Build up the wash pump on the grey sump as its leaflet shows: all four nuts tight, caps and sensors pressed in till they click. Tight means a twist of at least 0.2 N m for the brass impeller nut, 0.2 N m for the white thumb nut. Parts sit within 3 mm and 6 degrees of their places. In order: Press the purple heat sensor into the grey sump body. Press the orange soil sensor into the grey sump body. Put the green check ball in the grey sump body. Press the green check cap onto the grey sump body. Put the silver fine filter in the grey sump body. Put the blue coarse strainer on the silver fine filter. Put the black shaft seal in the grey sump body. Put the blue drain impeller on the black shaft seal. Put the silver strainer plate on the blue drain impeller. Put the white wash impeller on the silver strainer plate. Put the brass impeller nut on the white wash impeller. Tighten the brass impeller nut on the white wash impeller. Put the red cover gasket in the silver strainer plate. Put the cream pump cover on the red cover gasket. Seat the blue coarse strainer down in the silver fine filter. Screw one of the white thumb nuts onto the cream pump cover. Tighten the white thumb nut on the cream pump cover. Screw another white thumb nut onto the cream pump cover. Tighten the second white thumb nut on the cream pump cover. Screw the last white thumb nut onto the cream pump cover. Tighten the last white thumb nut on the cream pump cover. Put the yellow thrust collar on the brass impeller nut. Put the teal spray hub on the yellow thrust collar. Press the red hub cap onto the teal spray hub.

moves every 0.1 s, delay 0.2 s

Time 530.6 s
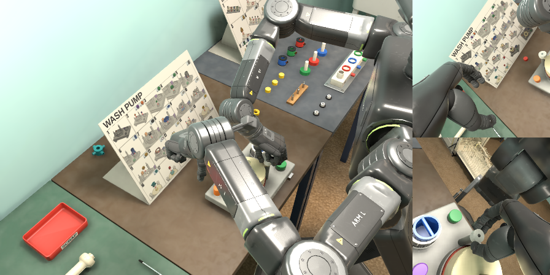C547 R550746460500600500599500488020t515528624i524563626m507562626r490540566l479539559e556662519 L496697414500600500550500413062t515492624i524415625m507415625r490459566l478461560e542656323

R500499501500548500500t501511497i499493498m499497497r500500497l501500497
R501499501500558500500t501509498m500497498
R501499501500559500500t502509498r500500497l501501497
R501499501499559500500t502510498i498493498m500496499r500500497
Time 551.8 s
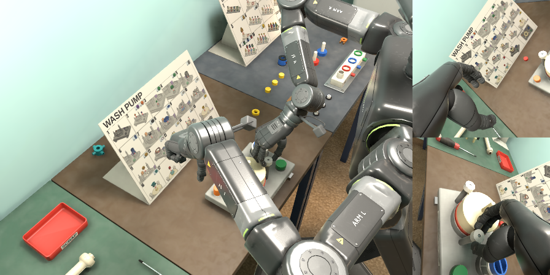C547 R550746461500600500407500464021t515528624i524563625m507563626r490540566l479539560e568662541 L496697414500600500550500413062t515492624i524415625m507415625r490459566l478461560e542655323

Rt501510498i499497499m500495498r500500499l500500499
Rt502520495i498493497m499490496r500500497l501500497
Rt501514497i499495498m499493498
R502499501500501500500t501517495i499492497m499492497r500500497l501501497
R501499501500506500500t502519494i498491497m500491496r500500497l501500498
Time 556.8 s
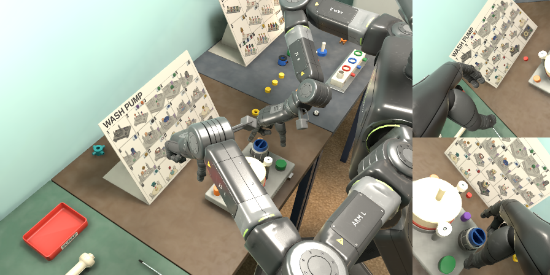C547 R550741476500600500403500525067t515492624i517602625m506544584r490540566l479539559e571667545 L496697413500600500550500413062t515492624i524415625m507415625r490459566l478461560e542656323

hold
R501501506t500509501i500495501
R501504520t500515501i500489501
R501507536t500515499i500488500
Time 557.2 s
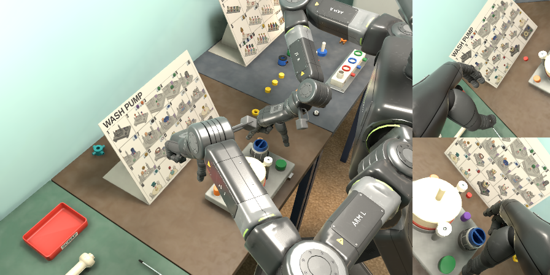C547 R550741476500600500403500525071t515488623i515604624m506543575r490540566l479539559e571667545 L496697414500600500550500413062t515492624i524415625m507415625r490459566l478461560e542656323

R501510548t500512494i500492499e544494537
R501512554500499500500t501512486i500492490e555495541
R501512556t501510485i501488483e565507538
R501512557t500504491i501490484e571512534
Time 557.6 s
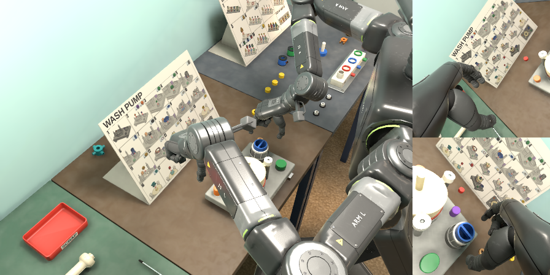C547 R550745491500600500403500525044t515507620i515590625m506543574r490540566l479539559e588665559 L496697414500600500550500413062t515492624i524415625m507415625r490459566l478461560e542655323

R501513557t500503495i500497493e569511526
R500513558500499501500t500501499i499501501e564508517
R500513557t500505499i500498501m500500498r500500498l500500499e553503510
R500513556t499500500i500500499m501500500r500500499l500501500e544499506
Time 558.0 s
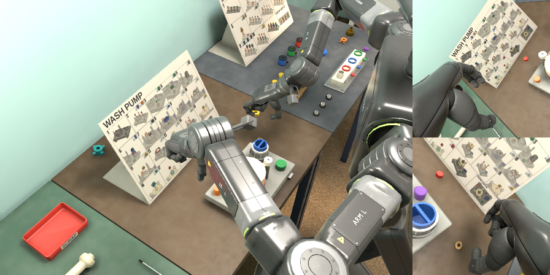C547 R550750514501600500403501524031t516515608i516578609m506543574r490540566l479539559e615670570 L496697414500600500550500414062t515492624i524415625m507415625r490459566l478461560e542656323

R500516553t500502500i501497498m500500499l500500499e536503503
R500520547500499500500t500504499i500495498m500500497r500500497l500500498
R500525535t501507499i501493498l501500497
R500528521t500499499i500501499m500500502r500500501l500500501
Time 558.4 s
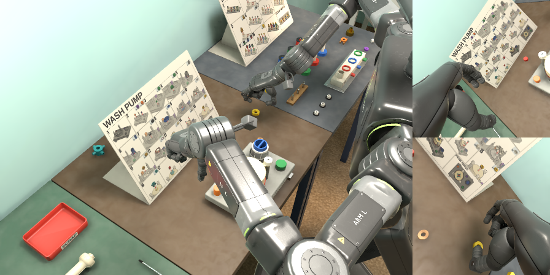C547 R549757536500600500403500523028t516517608i516577608m506543573r490540565l479539559e630670572 L496697414500600500550500414062t515492624i524415625m507415625r490459566l478461560e542656323

R501527508t500496500i499504500r500500502l500500502
R500520501t500495500
R500510499r500500501l500500501
Ri500501500
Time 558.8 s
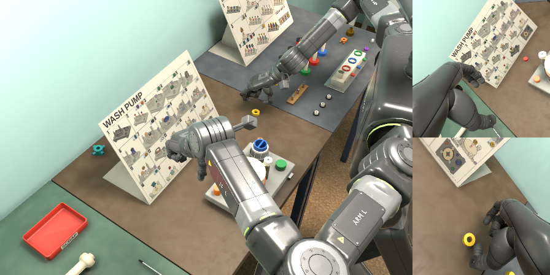C547 R550768544500600500402500522027t516518607i516576607m506543574r490540565l479539559e629674572 L496697414500600500550500413062t515492624i524415625m507415625r490459566l478461560e542656323

hold
hold
hold
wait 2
R500500499
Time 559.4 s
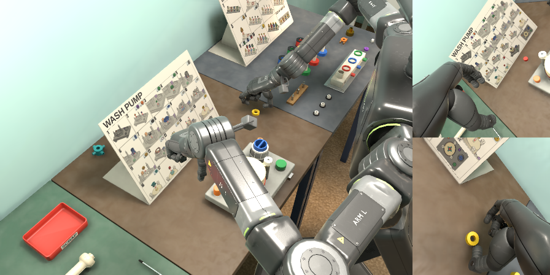C547 R549769544500600500402500522029t516517607i516577607m506543574r490540566l478539559e628675572 L496697414500600500550500413062t515492624i524415625m507415625r490459566l478461560e542656323

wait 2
R500499500
Rt500501500i500498500
R501507501
R502517503t500504499i500496499m500500498r500500499l501500499
R502521502t500502500i500499500m500501500r500500501l501500500
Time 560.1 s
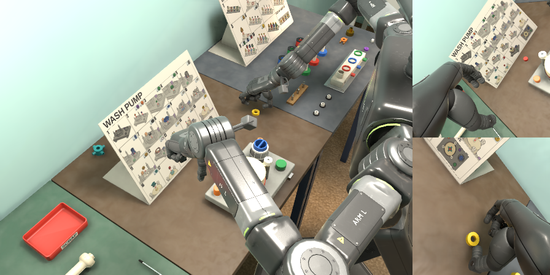C547 R549770544500600500402500522028t516517607i516576608m506543574r490540566l478539559e628675572 L496697414500600500550500413062t515492624i524415625m507415625r490459566l478461560e542656323

R501518501t500503500i500498500m500500499r499500500
R500510500t500499500i500500501m500500501r500500501l500500501
Rt500501500i500498500
Rt500499500i500501500
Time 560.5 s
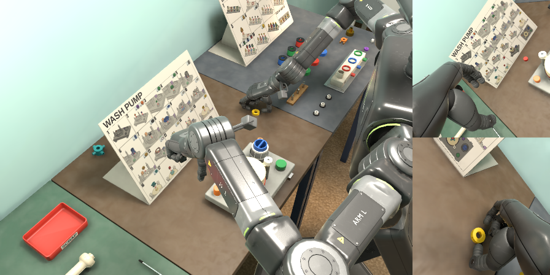C547 R550778545500600500402500522024t516520606i516574607m506544574r490540566l479539559e626679571 L496697414500600500550500413062t515492624i524415625m507415625r490459566l478461560e542656323

Rt501500500i500498500
Rt501503500i501495500
hold
Rt500503500i500495500
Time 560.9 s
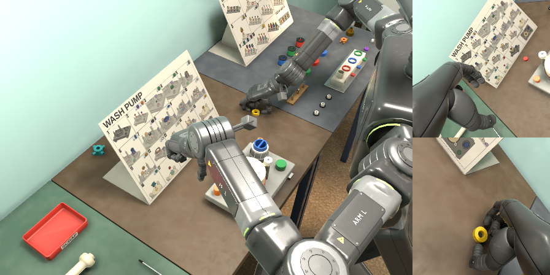C547 R550778545500600500402500522022t517520606i517572608m506544574r490540566l479539560e626679571 L496697414500600500550500413062t515492624i524415625m507415625r490459566l478461560e542656323

Rt500504500i500495500
Ri500495500
Rt501503500i501495500
Rt500499500i500499500
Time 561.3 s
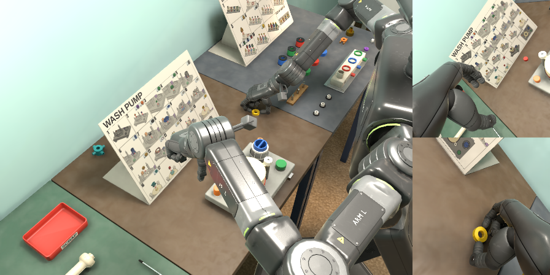C547 R550778545500600500402500522015t517525607i517565608m506544574r490540566l479539560e626679571 L496697414500600500550500413062t515492624i524415625m507415625r490459566l478461560e542656323

Rt500501499i500498499m500500499r500500499l500500499
Rt500504498i501496497m500500497r500500497l500500497
Rt500506498i501495497l501500497
Rm500500497r500500497
Rt500505498i501493498m500500497r500500497l501501497
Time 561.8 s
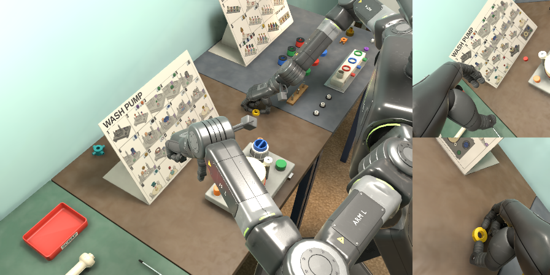C547 R550778545500600500402500522013t517526606i518564607m506544572r490540564l479539558e626679571 L496697414500600500550500413062t515492624i524415625m507415625r490459566l478461560e542656323

Rm500500497
Rm500500497r500500497l500500498
Ri501492497m500500497r500500497l500500498
R500499500
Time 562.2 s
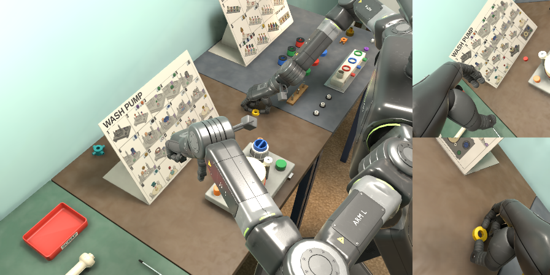C547 R550778545500600500402500522012t517527606i518565608m506544569r491540561l479540555e626679571 L496697414500600500550500413062t515492624i524415625m507415625r490459566l478461560e542656323

R500497500m500500497r499501497l500501498
R500494500
R500492500
R501490500m500501498r500501499l500501499
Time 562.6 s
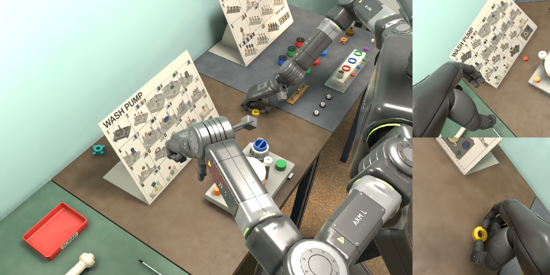C547 R550777545500600500402500522012t517527607i517565608m506544565r490541558l479540552e626679571 L496697414500600500550500413062t515492624i524415625m507415625r490459566l478461560e542656323

R501489500
R500488500e501492501
R500488500r500502499
R500490499
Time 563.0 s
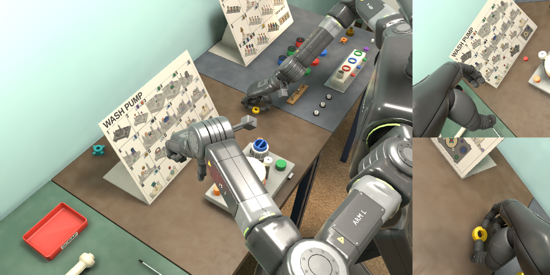C547 R550773545500600500402500522013t517527607i517565608m506545563r490542557l478541551e627676571 L496697414500600500550500413062t515492624i524415625m507415625r490459566l478461560e542656323

hold
hold
hold
R498493488
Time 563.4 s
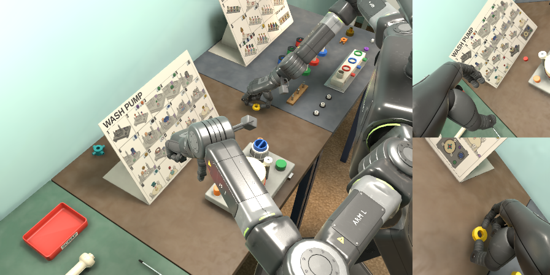C547 R550771545500600500402500522013t517527607i517565608m506545563r490543556l478541551e628675572 L496697414500600500550500413062t515492624i524415625m507415625r490459566l478461560e542656323

R495487474
R493481461
R493479455e478501498
R492476451e471498497
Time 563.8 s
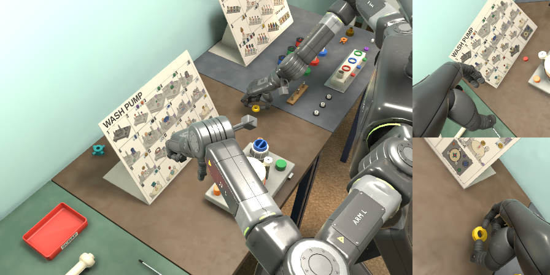C547 R548766536500600500402500522013t517527607i517565608m506545563r490543556l478541551e625675571 L496697414500600500550500413062t515492624i524415625m507415625r490459566l478461560e542656323

R492476451
R491476451
R492477452499500499500
R492476452e457500486
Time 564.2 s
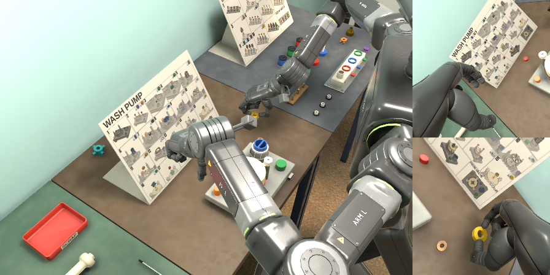C547 R545757516500600500402500522013t517527607i517565608m506545563r490543556l478541551e612676569 L496697414500600500550500413062t515492624i524415625m507415625r490459566l478461560e542655323

R492476451e452498481
R492477451e451497478
R492475450
R492476451499500500500
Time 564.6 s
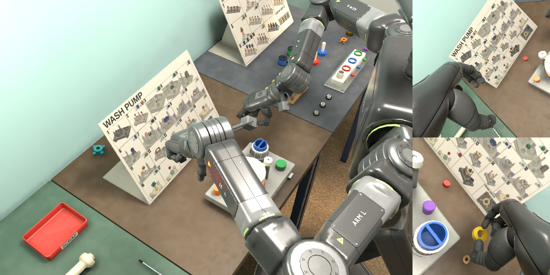C547 R541748496500600499402501522013t517527607i517565608m506545563r490543556l478541551e593675562 L496697414500600500550500413062t515492624i524415625m507415625r490459566l478461560e542656323

R493476451
R493477452e457495464
R493477453e459491461
R492477452
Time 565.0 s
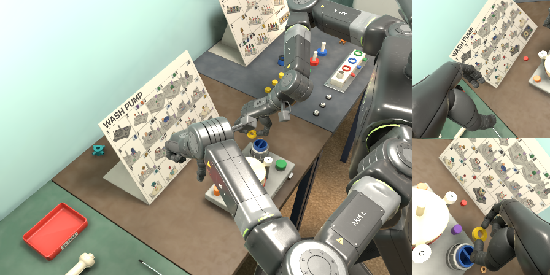C547 R538738476501600498402501522013t517527607i517565608m506545563r490543556l478541551e575675549 L495697414500600500550500413062t515492624i524415625m507415625r490459566l478461560e542656323

R493482455
R495494462
R497506472499500500500
R499514485e492509484
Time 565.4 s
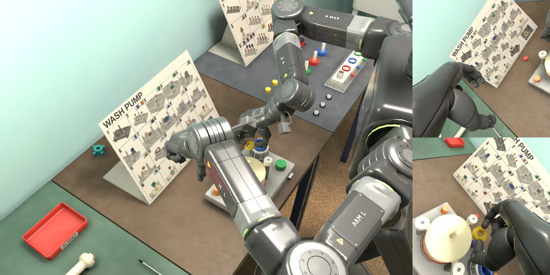C547 R535732458501600499402501522013t517527607i517565608m506545563r490543556l478541551e562674532 L495697413500600500550500414062t515492624i524415625m507415625r490459566l478461560e542656323

R500517496
R501512501
hold
hold
